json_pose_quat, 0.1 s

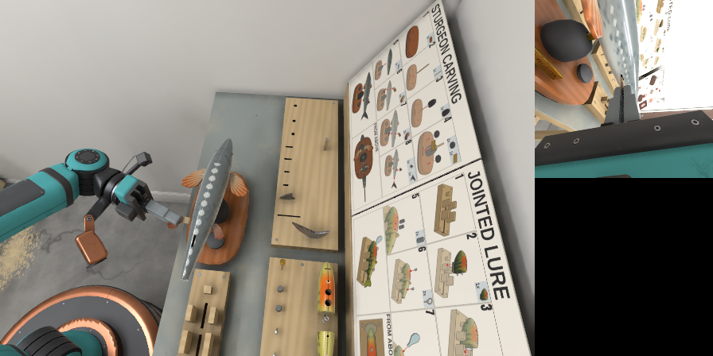R 501 -193 990, 11 -98 -14, 5 -13 99, 3. Base. Camera 390 -524 1645, 40 30 -87, 56 -83 -3
{"arm": {"position": [0.501, -0.193, 0.990], "rotation": [0.657, 0.751, 0.058, 0.026], "gripper": 0.003}, "base": [0.000, 0.000, 0.000]}

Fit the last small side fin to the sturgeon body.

{"arm": {"position": [0.503, -0.200, 0.989], "rotation": [0.656, 0.752, 0.057, 0.026], "gripper": 0.000}}
